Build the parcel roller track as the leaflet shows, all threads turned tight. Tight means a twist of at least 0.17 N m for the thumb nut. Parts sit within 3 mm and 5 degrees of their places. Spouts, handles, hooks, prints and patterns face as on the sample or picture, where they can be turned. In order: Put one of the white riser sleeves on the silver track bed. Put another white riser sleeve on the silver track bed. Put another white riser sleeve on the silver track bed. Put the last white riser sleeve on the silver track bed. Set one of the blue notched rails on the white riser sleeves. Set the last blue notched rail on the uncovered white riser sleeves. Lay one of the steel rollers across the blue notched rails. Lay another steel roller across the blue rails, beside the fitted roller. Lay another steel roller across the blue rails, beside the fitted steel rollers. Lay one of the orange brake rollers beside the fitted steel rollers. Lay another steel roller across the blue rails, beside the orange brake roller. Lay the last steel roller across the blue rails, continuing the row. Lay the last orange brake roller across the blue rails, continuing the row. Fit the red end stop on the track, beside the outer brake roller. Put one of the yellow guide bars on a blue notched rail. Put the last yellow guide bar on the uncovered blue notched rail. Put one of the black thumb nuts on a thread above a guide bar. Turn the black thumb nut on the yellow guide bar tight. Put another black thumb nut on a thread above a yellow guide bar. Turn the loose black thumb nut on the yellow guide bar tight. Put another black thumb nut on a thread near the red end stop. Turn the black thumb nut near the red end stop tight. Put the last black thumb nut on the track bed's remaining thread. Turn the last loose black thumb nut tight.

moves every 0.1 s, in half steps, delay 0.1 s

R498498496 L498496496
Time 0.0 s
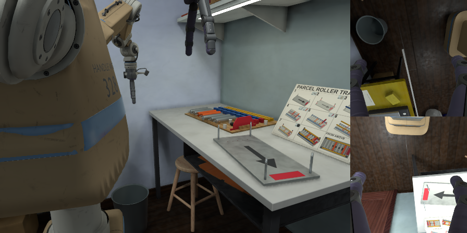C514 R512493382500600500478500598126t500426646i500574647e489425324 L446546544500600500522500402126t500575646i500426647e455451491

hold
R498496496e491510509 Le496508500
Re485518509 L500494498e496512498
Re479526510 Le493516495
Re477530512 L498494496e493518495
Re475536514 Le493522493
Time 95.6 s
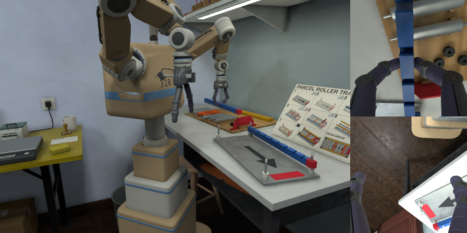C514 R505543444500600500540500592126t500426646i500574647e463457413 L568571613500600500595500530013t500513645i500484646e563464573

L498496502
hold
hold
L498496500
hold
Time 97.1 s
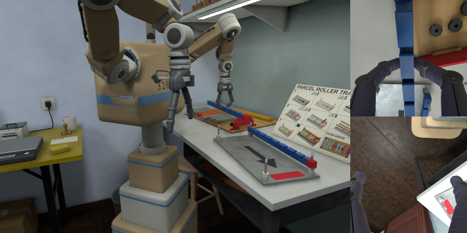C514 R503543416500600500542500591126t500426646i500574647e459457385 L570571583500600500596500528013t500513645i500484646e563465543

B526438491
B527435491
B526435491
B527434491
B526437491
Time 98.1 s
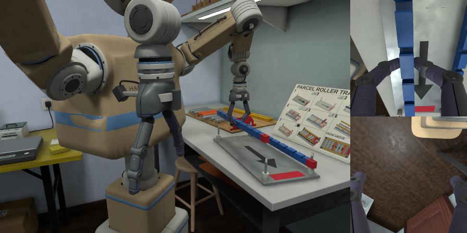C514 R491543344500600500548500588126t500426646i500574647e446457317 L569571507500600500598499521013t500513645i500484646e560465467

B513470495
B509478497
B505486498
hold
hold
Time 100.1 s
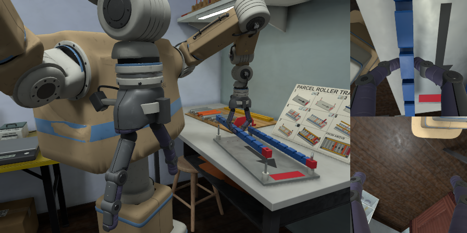C514 R488543327500600500549500587126t500426646i500574647e442457301 L563573486498600502598501520013t500513645i500484646e557467445

hold
hold
L498502502
L500508502
L500510502
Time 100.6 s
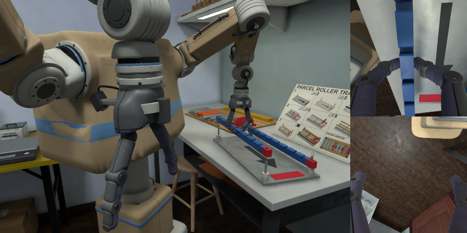C514 R488543327500600500549500587126t500426646i500574647e442457301 L563574486498600502598501520013t500513645i500484646e558467445

L498506500
L498506500
L498506502
L496504502
L494502501
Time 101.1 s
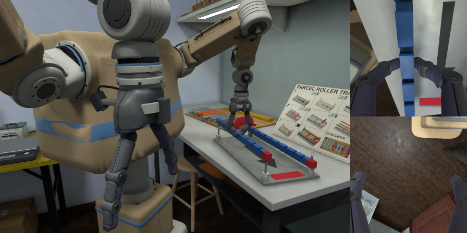C514 R488543327500600500549500587126t500426646i500574647e442457301 L564577486498600502598502520013t500513645i500484646e560470445

L496502500
L498502500498500500500
L498500500
L496500502498500498500
L496500502498500498500
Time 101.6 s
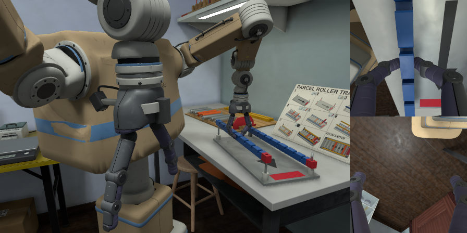C514 R488543327500600500549500587126t500426646i500574647e442457301 L563579486498600501598502520013t500513645i500484646e561471446

L498502502
L500500502498500500500
hold
hold
hold
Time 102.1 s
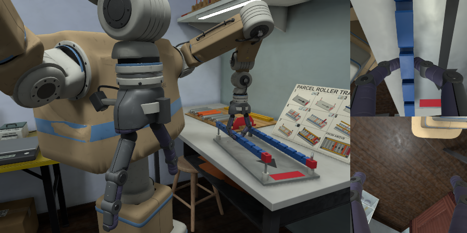C514 R488543327500600500549500587126t500426646i500574647e442457301 L563580486499600500598502520013t500513645i500484646e562472448

hold
hold
L498496498
hold
Lt500475486i500540474
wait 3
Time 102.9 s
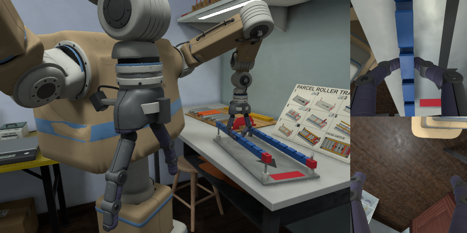C514 R488543327500600500549500587126t500426646i500574647e442457301 L563580486499600500598501520013t500513645i500484645e562472447

L498500500
L500502502
L502502502
L498500500
L492498499
hold
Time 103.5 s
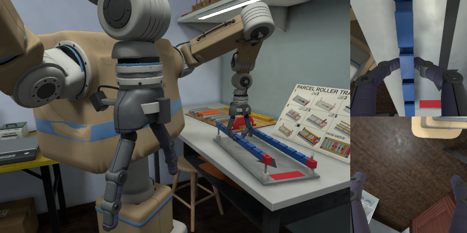C514 R488543327500600500549500587126t500426646i500574647e442457301 L563581486499600500598502520013t500513645i500484645e563473447

L496496498
L500498498
L504498500
L504496504
L500496504
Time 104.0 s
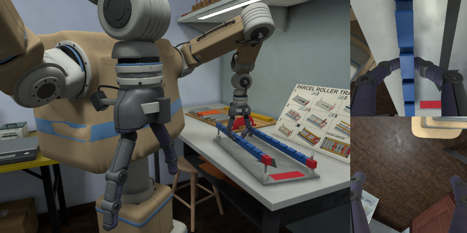C514 R488543328500600500549500587126t500426646i500574647e442457301 L563582486498600500598502520013t500513645i500484645e563474447

L494498505
L492498503
L496500500
L500502498
L500508498
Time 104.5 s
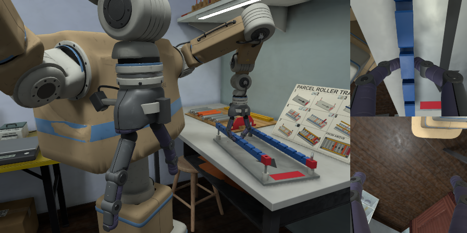C514 R488543327500600500549500587126t500426646i500574647e442457301 L563582486499600500598501520013t500513645i500484645e563474448

L498510500
L498506500
hold
hold
hold
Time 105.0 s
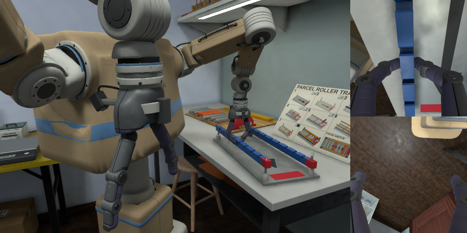C514 R488543327500600500549500587126t500426646i500574647e442457301 L563585486499600500598501520013t500513645i500484645e564477447

L498502502
L498510502
L498516500
L498518500
L498514500
L498510500t500480491i500532483
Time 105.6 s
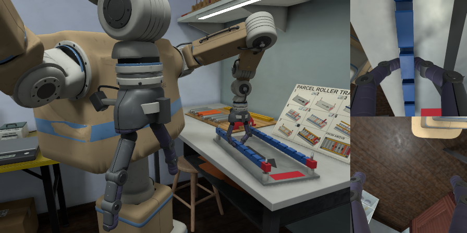C514 R488543327500600500549500587126t500426646i500574647e442457301 L563589486498600500598502520013t500513645i500484645e566481448

L498506500t500493498i500512496
L498502500t500501500i500499500
L498500502t500503500i500497500
Lt500504500i500496500
hold
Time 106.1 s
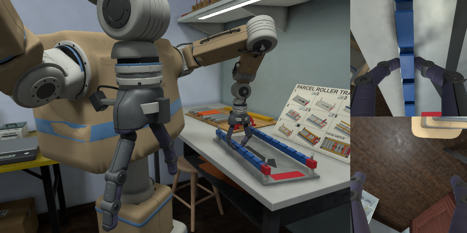C514 R488543327500600500549500587126t500426646i500574647e442457301 L563591486499600500598501520017t500516646i500482646e567483448

hold
L498484500t500504500e494482501
L500468500
L502448504500506500500t500503500i500499500
L509434509500514500500t500507500i500494500
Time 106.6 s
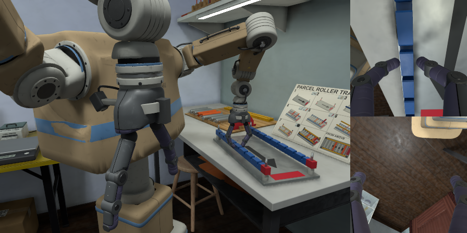C514 R488543327500600500549500587126t500426646i500574647e442457301 L563588486499600500598501520025t500521646i500479646e566479448

L524430518500530498500t500507500i500493500
L537438527500546498500
L547458534500560498500
L554476537500566496500e509490533
L554490539500568496500e518500539
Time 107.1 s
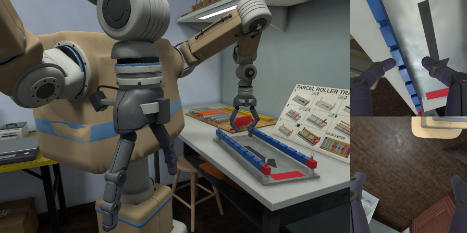C514 R488543327500600500549500587126t500426646i500574647e442457301 L571572491500600500599500487039t500528646i500472646e561467451

L554496539500568496500
L554498537500568496500
L552498538498568496500
L554498537498568496500
L552498538498566496500
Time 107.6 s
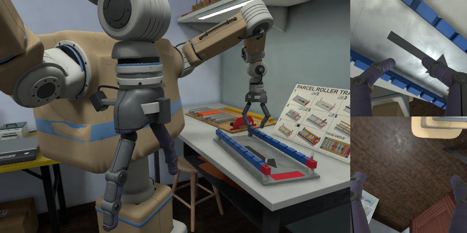C514 R488543327500600500549500587126t500426646i500574647e442457301 L586571501502600497571497430040t500528646i500472646e567470462

L554496537498568496500
L551496536496566496500
L549498534496562498500
L547498534496558498500
L537498527498548498500
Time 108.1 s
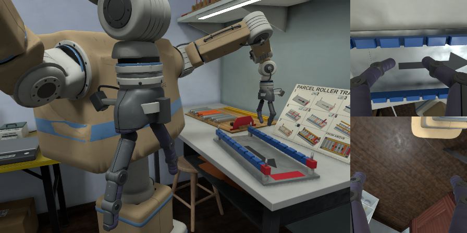C514 R488543328500600500549500587126t500426646i500574647e442457301 L601571511500600493517493402040t500528646i500472646e572476476

L524496516498532496500
L511496507500516498500
hold
hold
hold
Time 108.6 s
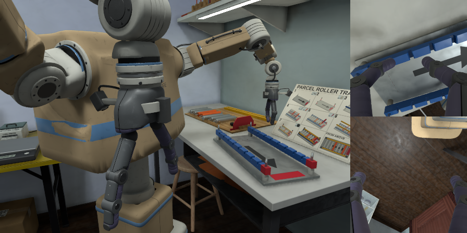C514 R488543328500600500549500587126t500426646i500574647e442457301 L607572515499600492491492401040t500528646i500472646e573480484

L498496500
B500501501
B499506504
B497513509
B496521513
B495527518
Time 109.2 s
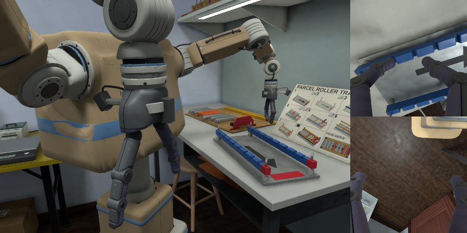C514 R490543330500600500548500588126t500426646i500574647e445457303 L607571519499600493493493401040t500528646i500472646e573480488

B493533522
B491539526
B490545530
B489550533
B488552535
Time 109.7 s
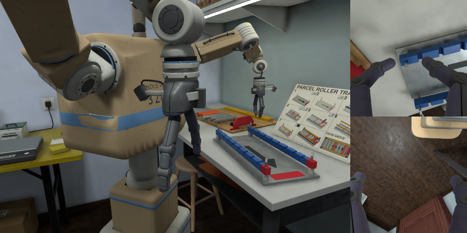C514 R504543352500600500540500592126t500426646i500574647e461457321 L603571550500600493501493400040t500528646i500472646e572480516

B487556537
B487560540
B486562541
B486561541
B485562542
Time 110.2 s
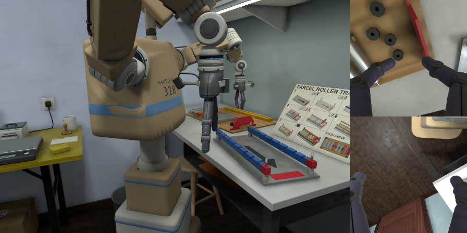C514 R521543389500600500527500596126t500426646i500574647e483456352 L591572599501600492515492402040t500528646i500472646e565480561

B486561541
B486561540
B487559539
B488554536
B489550534
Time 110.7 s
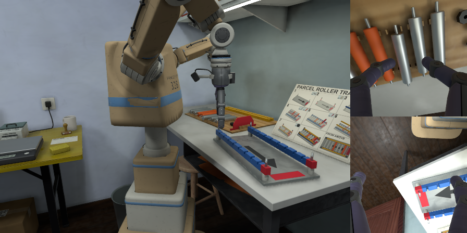C514 R534543431500600500512500599126t500426646i500574647e502456388 L571572650502600492530492405040t500528646i500472646e551480608

B489546531
B491541527
B492536524
B494530520
B495523516
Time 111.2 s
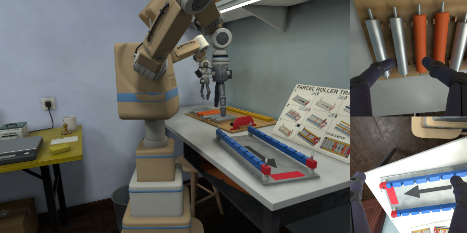C514 R539543462500600500501500600126t500426646i500574647e511457415 L552572683503600493541492409040t500528646i500472646e537480639

B497515510
B498508505
hold
hold
hold
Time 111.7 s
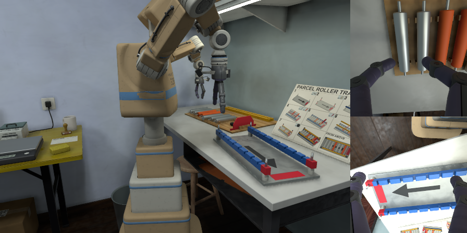C514 R539543471500600500498500600126t500426646i500574647e514457424 L545571693503600493544492410040t500528646i500472646e531479649

hold
L496506502
L494516503
L492528505
L493532507
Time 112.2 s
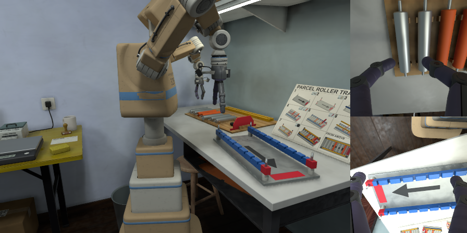C514 R539543471500600500497500600126t500426646i500574647e514456425 L544574694503600493544492410040t500528646i500472646e531481650

L494528505500498498500
L494518503
L496508500
hold
L498498498
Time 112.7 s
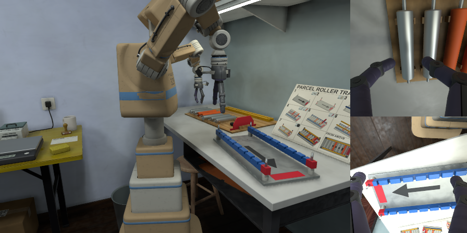C514 R539543471500600500498500600126t500426646i500574647e514457424 L543581695504600493544492411040t500528646i500472646e531486652

hold
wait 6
L496506496
L494518497
L494532497500500502500
L495544494
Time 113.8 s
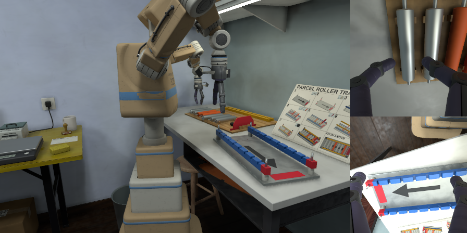C514 R539543471500600500498500600126t500426646i500574647e514457425 L543583695504600493544492411040t500528646i500472646e531488652

L498546496
L500538498
L498528498
L496520498t500495500i500504500
L498510498
